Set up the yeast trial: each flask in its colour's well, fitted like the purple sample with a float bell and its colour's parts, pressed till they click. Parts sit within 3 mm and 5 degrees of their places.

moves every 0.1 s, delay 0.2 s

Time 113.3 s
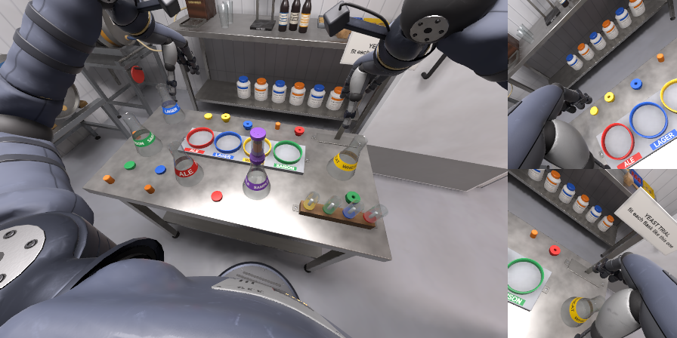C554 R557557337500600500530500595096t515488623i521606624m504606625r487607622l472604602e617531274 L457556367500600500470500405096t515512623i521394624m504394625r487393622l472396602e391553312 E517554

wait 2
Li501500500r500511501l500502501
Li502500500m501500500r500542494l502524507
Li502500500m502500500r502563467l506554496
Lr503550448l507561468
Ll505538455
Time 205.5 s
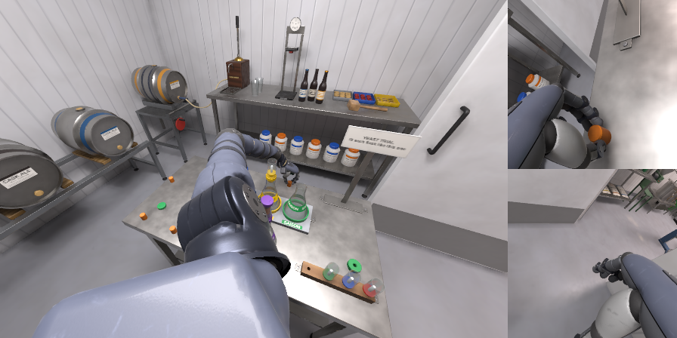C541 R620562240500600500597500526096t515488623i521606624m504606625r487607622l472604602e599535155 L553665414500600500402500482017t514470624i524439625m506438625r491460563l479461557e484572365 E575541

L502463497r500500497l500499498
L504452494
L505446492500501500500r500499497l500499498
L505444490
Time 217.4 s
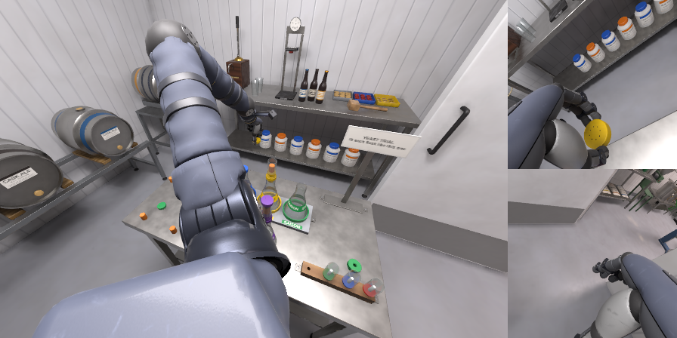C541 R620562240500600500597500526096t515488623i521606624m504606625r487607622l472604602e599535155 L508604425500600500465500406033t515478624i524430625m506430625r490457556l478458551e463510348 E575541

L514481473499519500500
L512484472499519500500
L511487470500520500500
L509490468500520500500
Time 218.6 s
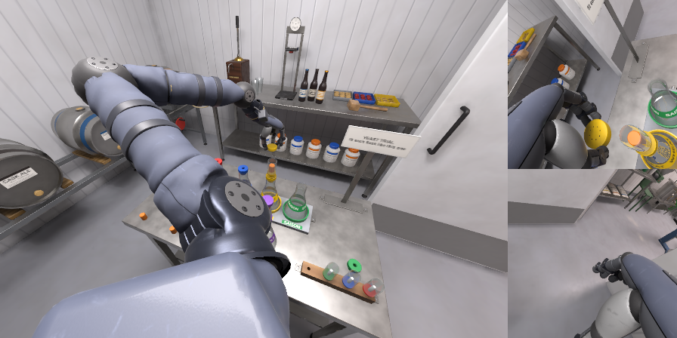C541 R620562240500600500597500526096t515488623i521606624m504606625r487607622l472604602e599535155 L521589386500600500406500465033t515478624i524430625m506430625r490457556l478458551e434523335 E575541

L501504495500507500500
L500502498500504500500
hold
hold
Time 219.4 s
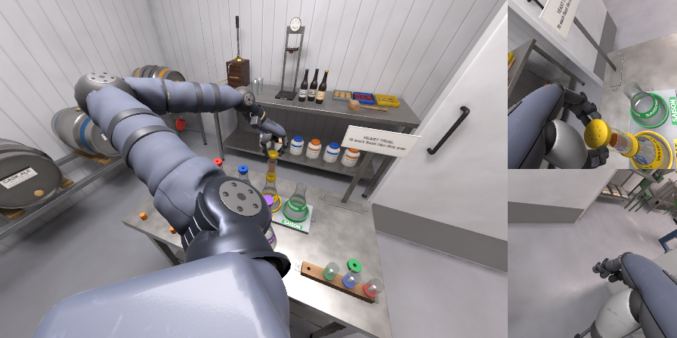C541 R620562240500600500597500526096t515488623i521606624m504606625r487607622l472604602e599535155 L521591380500600500402500482033t515478624i524430625m506430625r490457556l478458551e432528335 E575541

L501512500t501488498
L500509500t501485496i499507498
L500507500t502473492i498513496m499513495r500500501
L500506500t504463486i498518494m499518492
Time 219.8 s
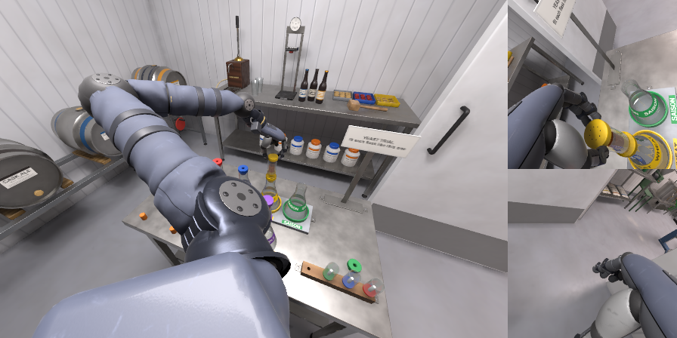C541 R620562240500600500597500526096t515488623i521606624m504606625r487607622l472604602e599535155 L522595380500600500402500482033t515478624i524430625m506430625r490457556l478458551e433529336 E575541

L500506500
L499507500t504463486i497519495m500518493r500500499
L499509500
L499512500
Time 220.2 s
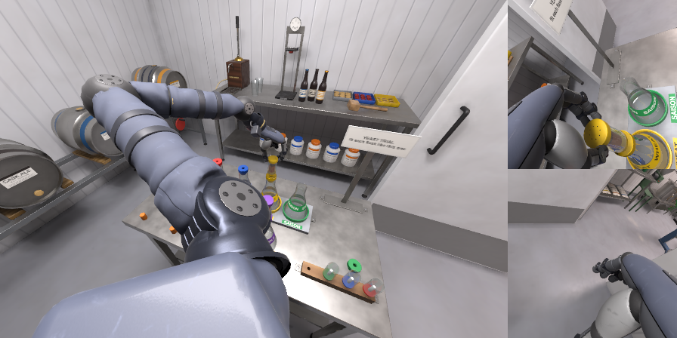C541 R620562240500600500597500526096t515488623i521606624m504606625r487607622l472604602e599535155 L522598380500600500402500482031t515477624i525431625m506431625r490457557l478458551e433529337 E575541

L499514501
L499516501
L499516501
hold
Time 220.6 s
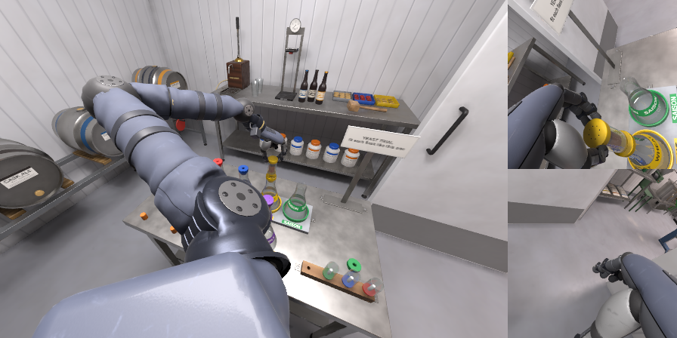C541 R620562240500600500597500526096t515488623i521606624m504606625r487607622l472604602e599536156 L522599381501600501402501481031t515477624i524431625m506431625r490457556l478458551e433530338 E575541

L500512501
L500509501
L500506501
L500504501
L500502500
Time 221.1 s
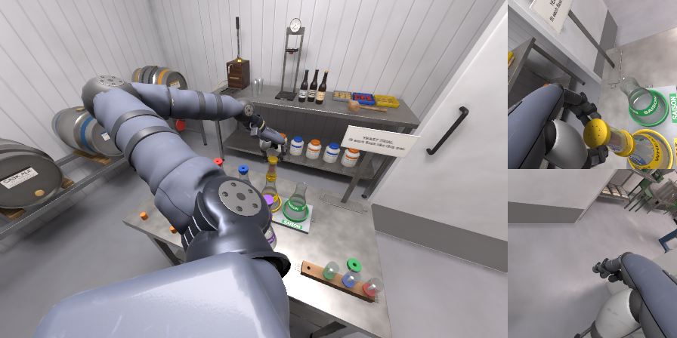C541 R620562240500600500597500526096t515488623i521606624m504606625r487607622l472604602e599536156 L522599381501600501402501482031t515477624i524431625m506431625r490457556l478458551e433530338 E575541

L500500500
L500497500
L500494500
L500492500
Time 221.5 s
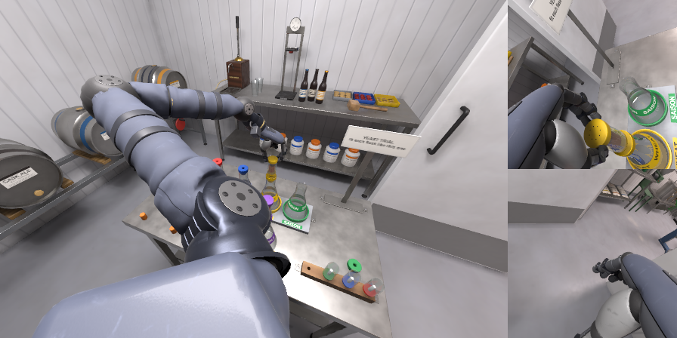C541 R620562240500600500597500526096t515488623i521606624m504606625r487607622l472604602e599535155 L521598380500600500402500482031t515477624i524431625m506431625r490457556l478458551e433530337 E575541

L500491499
hold
L500497500
hold
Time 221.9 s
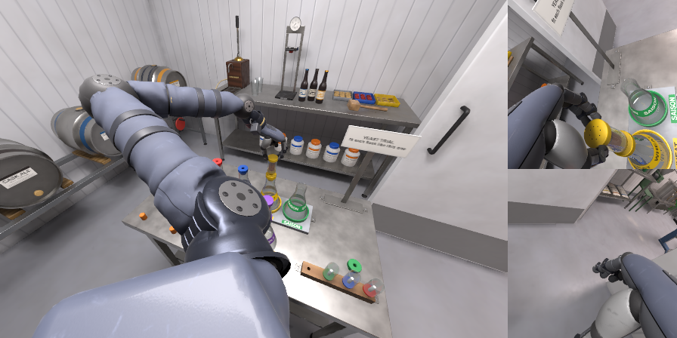C541 R620561240500600500597500526096t515488623i521606624m504606625r487607622l472604602e599535155 L521596380500600500402500482031t515477624i524431626m506431625r490457556l478458551e433529336 E575541

hold
hold
L500498499
hold
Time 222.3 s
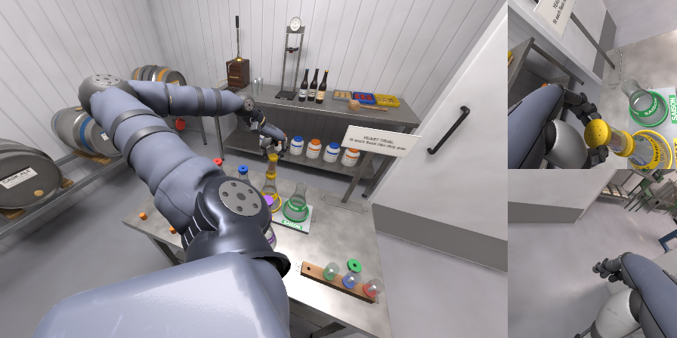C541 R620562240500600500597500526096t515488623i521606624m504606625r487607622l472604602e599535155 L521595380500600500402500482031t515477624i524431626m506431625r490457556l478458551e433529336 E575541

L501501500t504464486
L501503500499500500500
L501504500
L501504500
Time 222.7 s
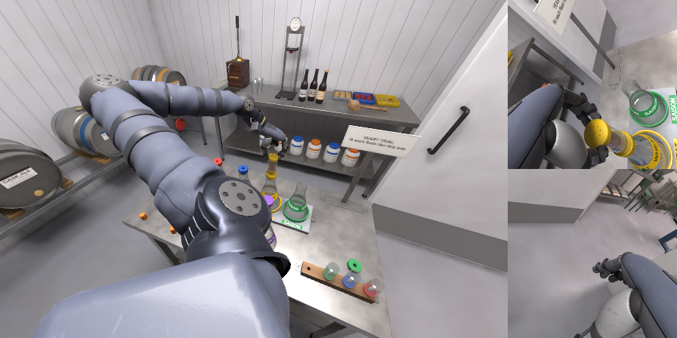C541 R620562240500600500597500526096t515488623i521606624m504606625r487607622l472604602e599535155 L522596380500600500402500482031t515477624i524431626m506431625r490457556l478458551e433529336 E575541

L501504500
L500503500
L500502500
L500502500t503472491i498514496m499514495
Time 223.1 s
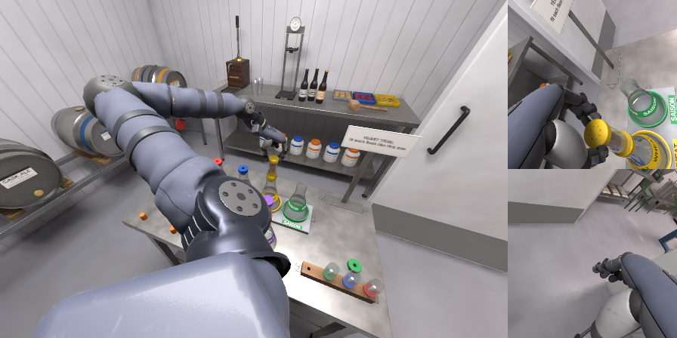C541 R620562240500600500597500526096t515488623i521606624m504606625r487607622l472604602e599535155 L522598380500600499402500482031t515477624i524431626m506431625r490457556l478458551e433530337 E575541

Lt501490498i499505499m500505499
Lt500501500i500499500m500499500
Lt500502500i500498500m501498500
Lt500502500i500496500m500496500
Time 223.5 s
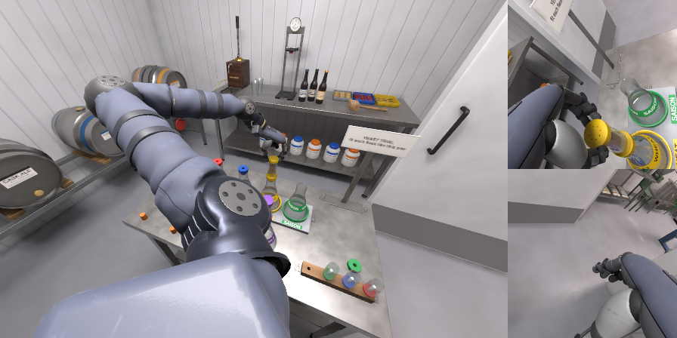C541 R620562240500600500597500526096t515488623i521606624m504606625r487607622l472604602e599535155 L522598380500600499402500482033t515478624i524430626m506430625r490457556l478458551e434530338 E575541

L500501499t500503500i500496500m500496500
Lt500506500i500494500m500493500r500500503l501502502
Lt500506500m500495500r500501504l500501503
Lt500503500r500502507l500502506
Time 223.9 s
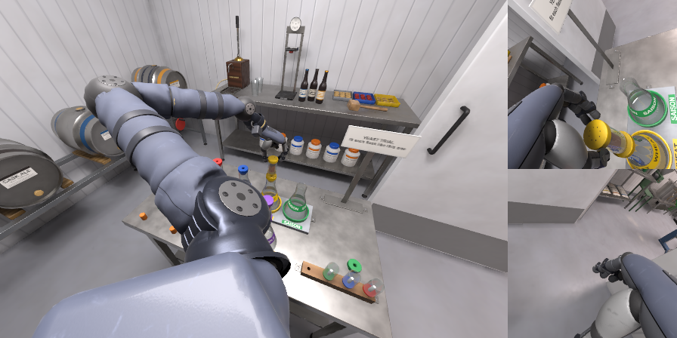C541 R620562240500600500597500526096t515488623i521606624m504606625r487607622l472604602e599535155 L522599380500600499402500482041t515482624i524426626m506426625r490457556l478458551e434530337 E575541

Lt500499500
Lr500500503l500500503
Lr500500502l501500502
Lr500500502
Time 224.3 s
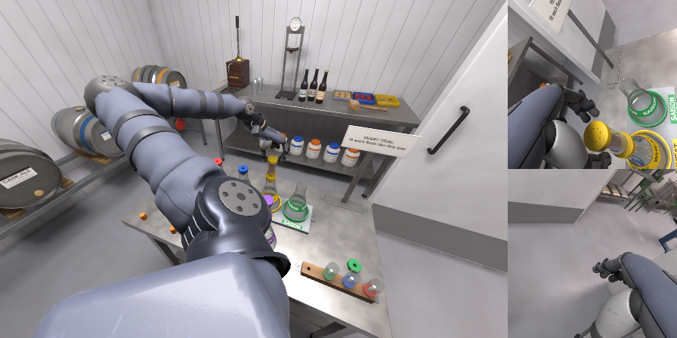C541 R620562240500600500597500526096t515488623i521606624m504606625r487607622l472604602e599535155 L522599380500600499402500482048t515485624i524422626m506422625r490459563l478461557e433530337 E575541

hold
Lr500501501l500500501
Lr500501501
hold
R500500499 L500499500t500503500i500497500m500497500
R501503493 L500491500501500500500
R502508485 L500483499
R504515474 L501481496501503500500
R505520466 L503483492500506500500
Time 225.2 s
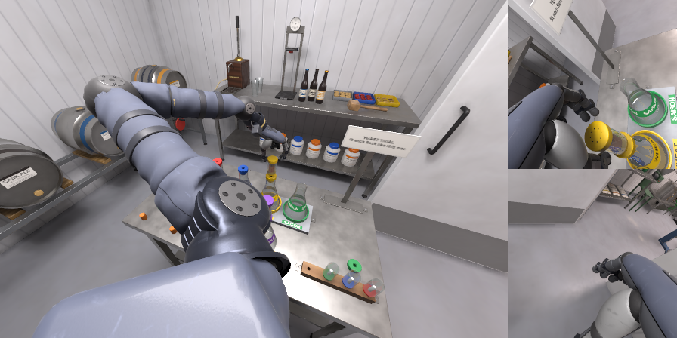C541 R620562238500600500597500526096t515488623i521606624m504606625r487607622l472604602e599536153 L522597380500600500402500482051t515486624i524420626m506420625r490460566l479461559e433530337 E575541

R506524461 L508488483500510500500
R507526459 L513493474500514500500e502501503
R507528459 L519500463500517500500
R507527459 L524505456500518500500
